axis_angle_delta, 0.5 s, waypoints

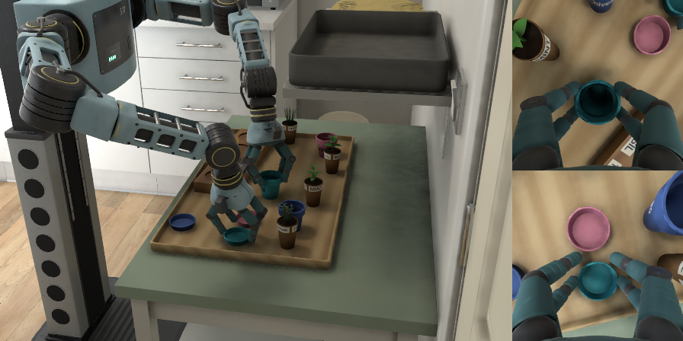R 483 -282 31, 8 28 -96, 97 -26 0, 33, tips 19 -27 130, 19 23 129, -19 34 131, -19 -34 131. L 510 -102 58, 14 -24 -96, -86 -51 0, 40, tips 19 28 130, 19 -28 131, -19 -29 131, -19 29 131. Base. Camera 767 -1352 712, -20 87 -45, 98 21 -2

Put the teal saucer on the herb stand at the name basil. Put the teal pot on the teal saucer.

right position: -1.9 4.0 2.9; gripper: 3.0; thumb: 0.0 0.1 0.0; index: 0.0 -0.2 -0.1; middle: 0.0 -1.3 -0.2; ring: 0.0 1.4 -0.2
left position: -1.4 3.1 3.4; rotation: 0.02 0.01 1.00 2.0; gripper: 2.5; thumb: 0.0 -0.7 -0.1; index: 0.0 1.2 -0.3; middle: 0.0 1.3 -0.3; ring: 0.0 -1.4 -0.3
base: 0.0 0.0 0.0
